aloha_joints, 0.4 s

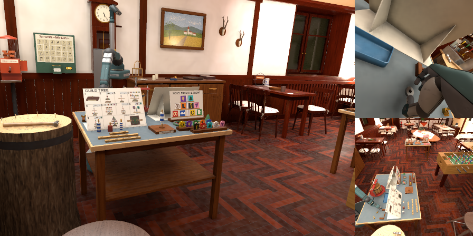R joints 82 73 76 -6 0, 172 -655 780, 0 0 -100, 15 -99 0, 20, tips 17 22 107, 17 72 108, 6 44 74. Torso joints 724. Base. Camera 1008 -2580 1311, -11 96 -25, 99 13 5
[1.424, 1.268, 1.328, -0.101, -0.001, 0.21, 0.017, 0.022, 0.107, 0.017, 0.072, 0.108, 0.006, 0.044, 0.074, 0.724, 0.000, 0.000, 0.000]

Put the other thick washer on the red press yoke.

[1.418, 1.307, 1.301, -0.110, 0.004, 0.21, 0.017, 0.023, 0.107, 0.017, 0.072, 0.108, 0.006, 0.044, 0.074, 0.724, 0.000, 0.000, 0.000]
